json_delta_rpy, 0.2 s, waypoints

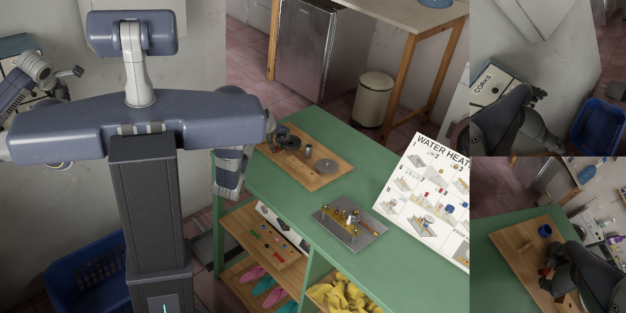R 486 -473 31, -15 -14 -98, 69 -72 0, 13, tips 15 27 124, 16 67 125, 6 44 74, -10 40 66, -22 39 60. L 402 260 339, 0 0 -100, -100 0 0, 96, tips 15 12 123, 21 -106 124, 4 -106 125, -13 -107 122, -28 -102 104. Base. Camera -824 -51 1102, 76 -15 -64, -17 -98 2

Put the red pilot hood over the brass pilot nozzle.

{"right": {"position": {"x": 0.0, "y": 0.6, "z": -4.5}, "rotation": {"roll": -0.1, "pitch": -0.1, "yaw": 0.0}, "thumb": {"thumb_x": 0.1, "thumb_y": -0.1, "thumb_z": 0.0}, "index": {"index_x": -0.1, "index_y": 0.1, "index_z": 0.0}, "middle": {"middle_x": -0.4, "middle_y": -0.6, "middle_z": -0.4}, "ring": {"ring_x": 0.0, "ring_y": 0.0, "ring_z": 0.2}, "little": {"little_x": 0.8, "little_y": 0.0, "little_z": -0.5}}, "left": {"position": {"x": 0.1, "y": 0.1, "z": -0.1}, "thumb": {"thumb_x": 0.0, "thumb_y": -0.1, "thumb_z": 0.0}, "little": {"little_x": -0.5, "little_y": -2.9, "little_z": -1.5}}, "base": {"forward": -0.1, "left": 0.0, "turn_left": 0.0}}
